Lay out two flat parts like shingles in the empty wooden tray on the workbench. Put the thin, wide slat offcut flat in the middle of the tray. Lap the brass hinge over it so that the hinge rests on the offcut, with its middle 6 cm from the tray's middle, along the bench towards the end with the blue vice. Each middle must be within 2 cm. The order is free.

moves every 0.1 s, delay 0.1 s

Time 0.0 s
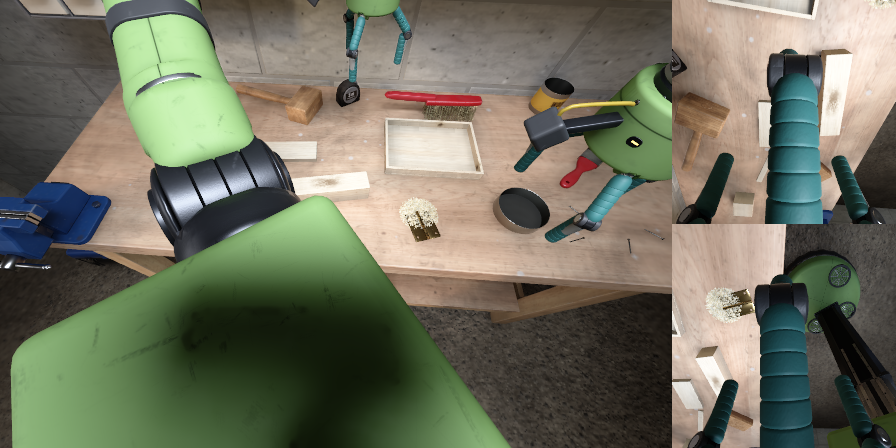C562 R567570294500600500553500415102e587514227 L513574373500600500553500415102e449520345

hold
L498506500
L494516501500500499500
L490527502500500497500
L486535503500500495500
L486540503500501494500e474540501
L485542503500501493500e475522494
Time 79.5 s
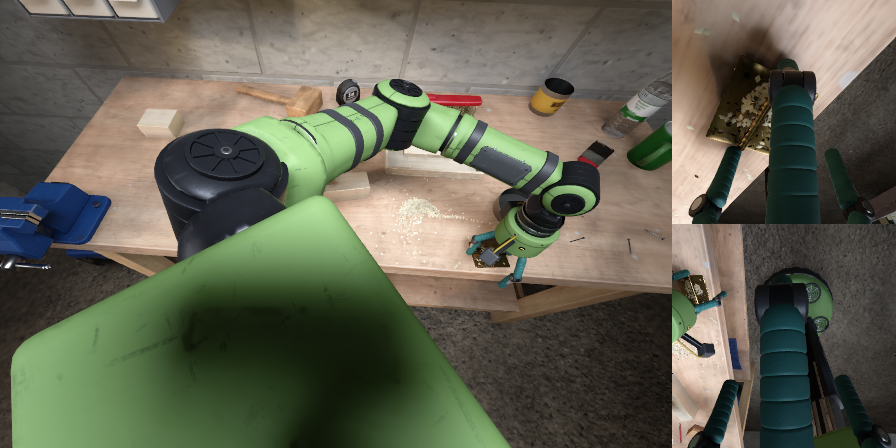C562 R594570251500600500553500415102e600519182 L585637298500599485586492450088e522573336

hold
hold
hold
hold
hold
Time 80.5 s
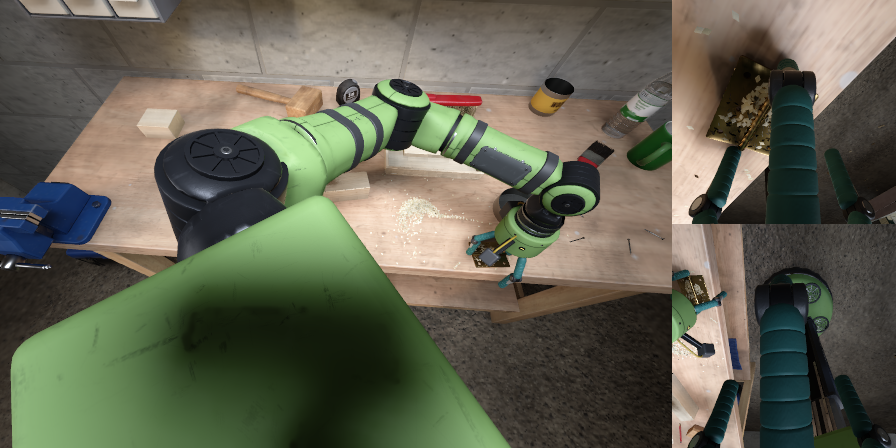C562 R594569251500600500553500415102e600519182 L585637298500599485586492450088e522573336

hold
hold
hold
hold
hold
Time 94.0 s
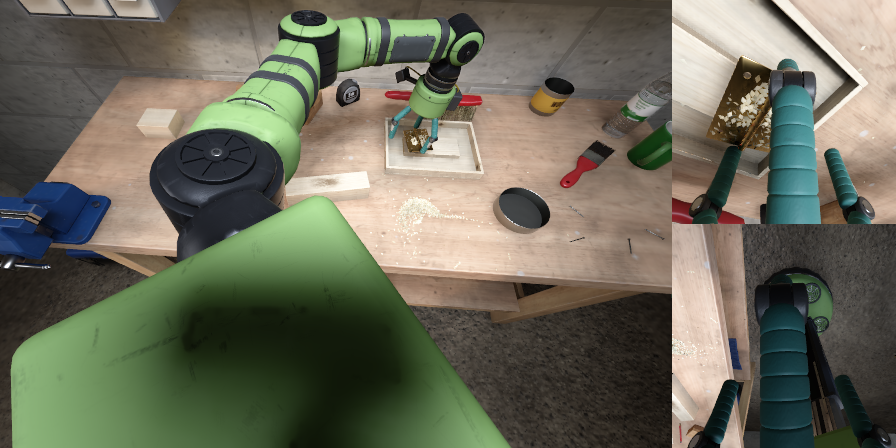C562 R593569251500600500553500415102e600519182 L546624378486599499453493412088e489560355

L494522512501505500500
L498516504
L500510500
hold
hold
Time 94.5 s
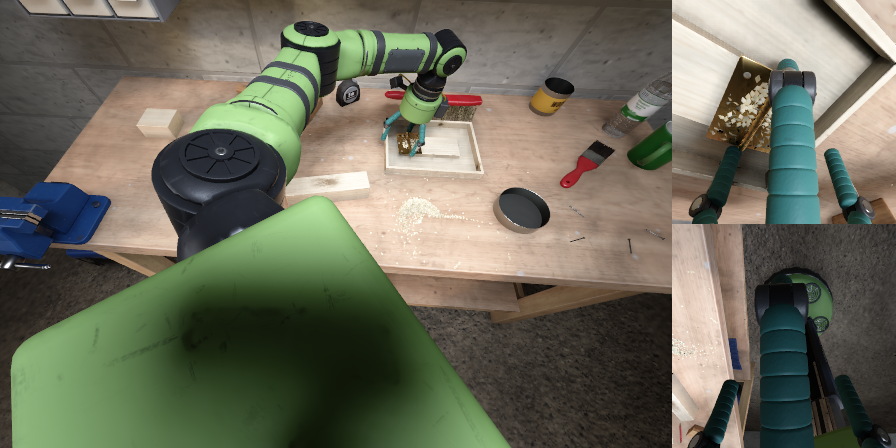C562 R593569251500600500553500415102e600519182 L544632383486599501447493415088e488563355

hold
L500501500
hold
hold
hold
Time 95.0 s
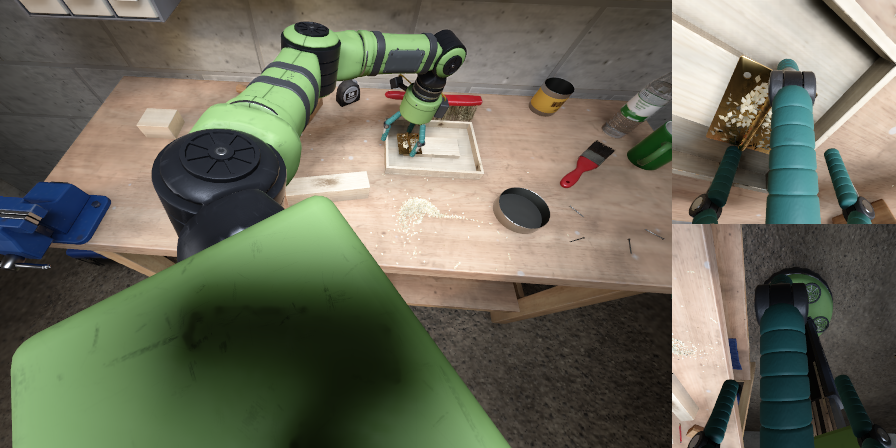C562 R594569251500600500553500415102e600519182 L544632383486599501447493415088e489563355

hold
hold
hold
hold
hold
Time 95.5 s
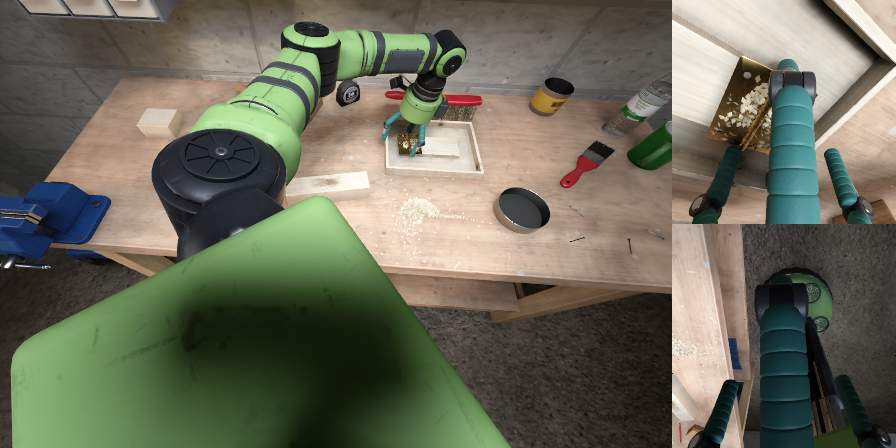C562 R594569251500600500553500415102e600519182 L544632383486599501447493415088e489563355

hold
hold
hold
hold
hold
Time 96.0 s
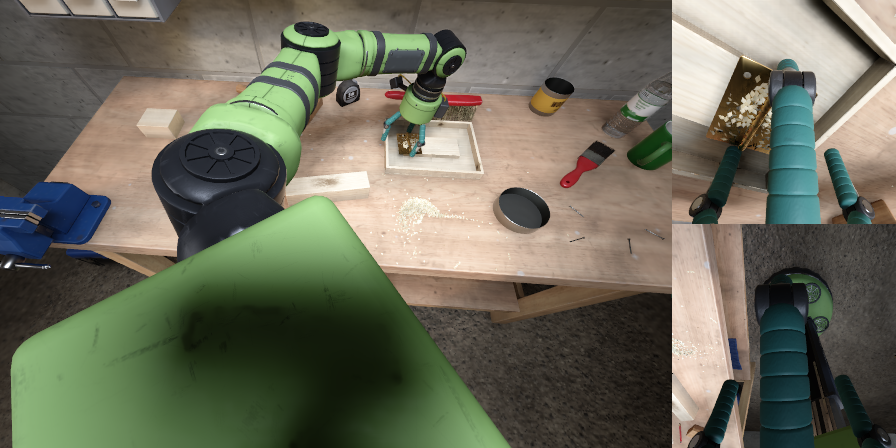C562 R594569251500600500553500415102e600519182 L544632383486599501447493415088e489563355

hold
hold
hold
hold
hold
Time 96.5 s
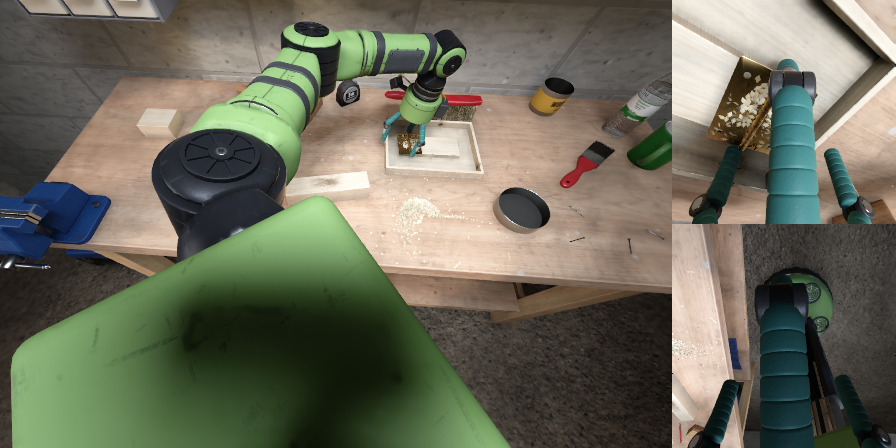C562 R594569251500600500553500415102e600519182 L544632383486599501447493415088e489563355

hold
hold
hold
hold
hold
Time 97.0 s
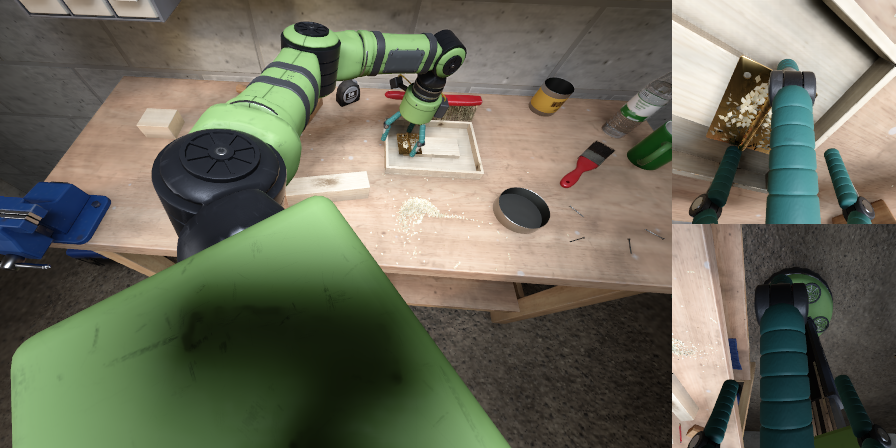C562 R594569251500600500553500415102e600519182 L544632383486599501447493415088e489563355

hold
hold
hold
hold
hold
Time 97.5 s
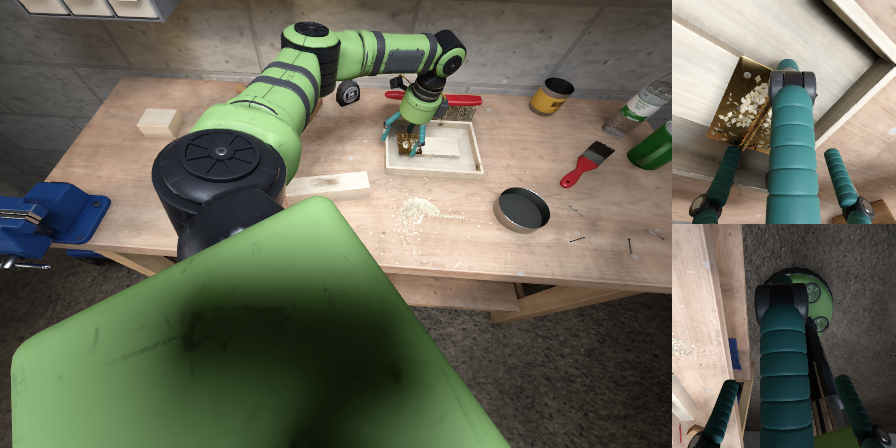C562 R594569251500600500553500415102e600519182 L544632383486599501447493415088e489563355

hold
hold
hold
hold
hold
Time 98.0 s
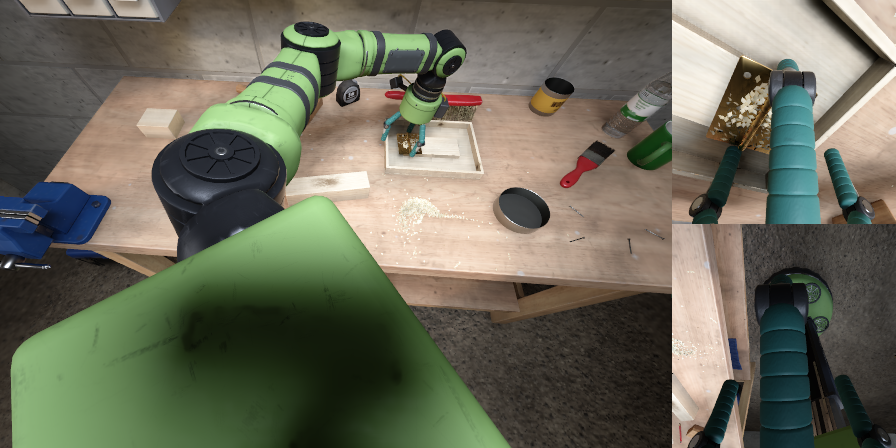C562 R594569251500600500553500415102e600519182 L544632383486599501447493415088e489563355

hold
hold
hold
hold
hold
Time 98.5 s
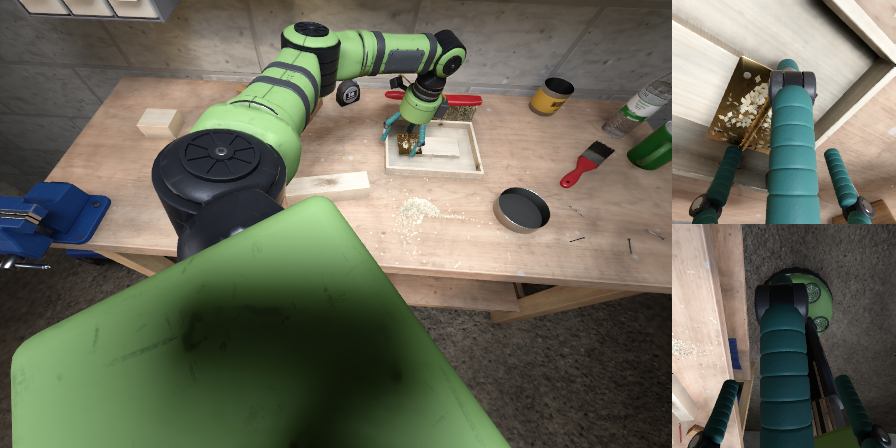C562 R594569251500600500553500415102e600519182 L544632383486599501447493415088e489563355

hold
hold
hold
hold
hold
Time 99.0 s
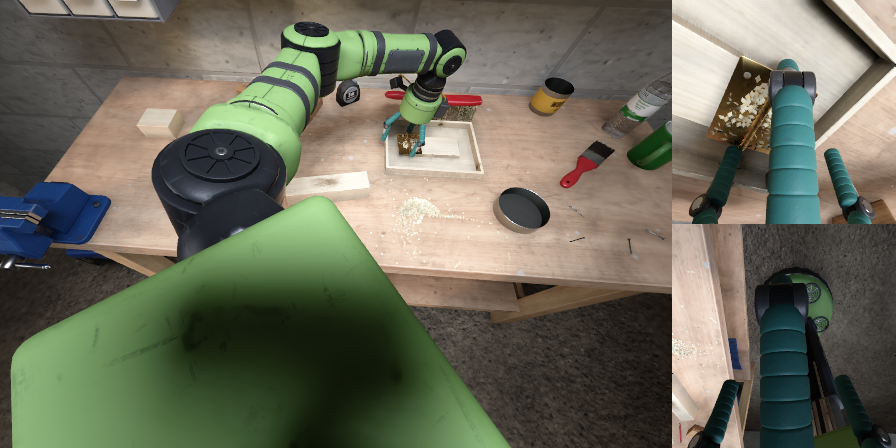C562 R594569251500600500553500415102e600519182 L544632383486599501447493415088e489563355

hold
hold
hold
hold
hold
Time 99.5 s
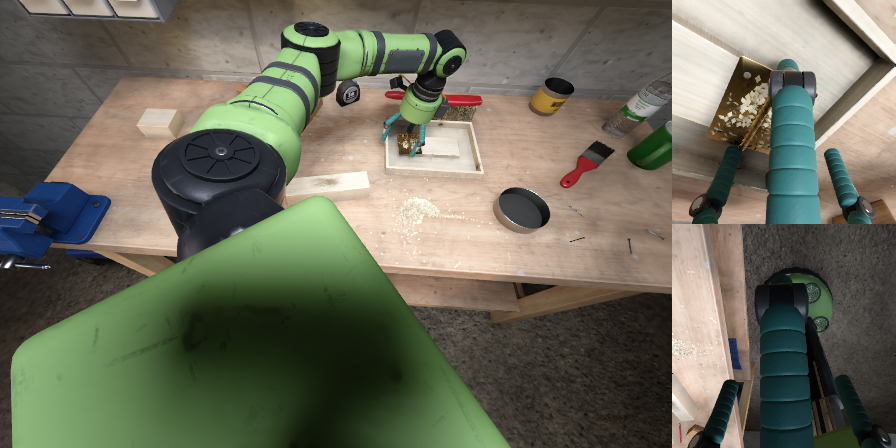C562 R594569251500600500553500415102e600519182 L544632383486599501447493415088e489563355

hold
hold
hold
hold
hold
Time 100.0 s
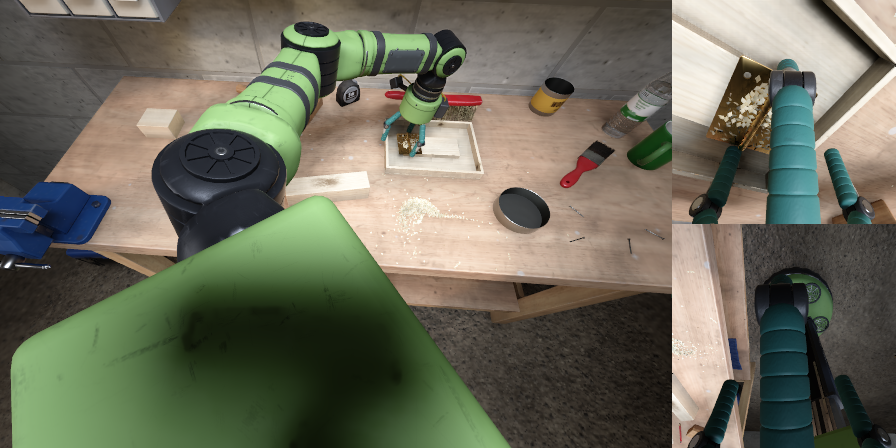C562 R594569251500600500553500415102e600519182 L544632383486599501447493415088e489563355

hold
hold
hold
hold
hold
